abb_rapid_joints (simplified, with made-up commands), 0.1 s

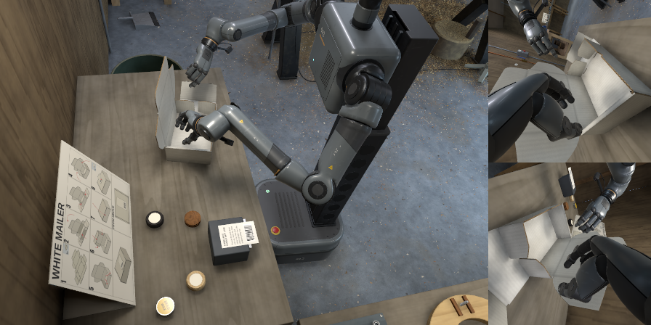R joints 3 56 -17 124 68 -45 -64, 547 -201 157, 62 3 -78, 6 99 8, 16, tips 17 23 123, 26 69 125, 6 43 74, -13 40 67. L joints 22 39 -32 113 59 -56 -57, 574 66 140, 51 -10 -85, 4 100 -9, 41, tips 17 -18 124, 26 -75 125, 6 -75 125, -15 -76 121. Torso joints 710. Base. Camera 580 927 1105, -16 -59 -79, -99 13 10
T_ROB_R: MoveAbsJ [3.4,56.0,-16.9,124.1,67.5,-45.3,-63.9], v10, fine, tool0;
T_ROB_R: g_MoveTo 16.3;
T_ROB_R: Set_thumb [17.0,23.4,123.4];
T_ROB_R: Set_index [25.5,69.1,124.6];
T_ROB_R: Set_middle [5.6,43.4,74.4];
T_ROB_R: Set_ring [-13.1,40.0,66.8];
T_ROB_L: MoveAbsJ [22.4,38.9,-32.4,112.8,59.0,-55.6,-56.7], v10, fine, tool0;
T_ROB_L: g_MoveTo 40.7;
T_ROB_L: Set_thumb [16.8,-18.0,123.8];
T_ROB_L: Set_index [26.1,-75.2,124.6];
T_ROB_L: Set_middle [5.6,-75.1,124.9];
T_ROB_L: Set_ring [-15.1,-75.7,121.4];
Set_torso [710.3];
Set_base [0.0,0.0,0.0];

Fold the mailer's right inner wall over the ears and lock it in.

T_ROB_R: g_MoveTo 39.9;
T_ROB_R: Set_thumb [17.0,4.7,124.9];
T_ROB_R: Set_index [27.0,88.8,126.7];
T_ROB_R: Set_middle [5.6,56.8,103.6];
T_ROB_R: Set_ring [-13.1,43.5,88.3];
T_ROB_L: MoveAbsJ [22.4,38.9,-32.4,112.7,59.0,-55.5,-56.8], v10, fine, tool0;
T_ROB_L: g_MoveTo 41.3;
T_ROB_L: Set_thumb [16.9,-18.1,123.9];
T_ROB_L: Set_index [26.6,-75.6,125.5];
T_ROB_L: Set_middle [5.6,-75.3,125.0];
T_ROB_L: Set_ring [-15.5,-75.8,121.4];
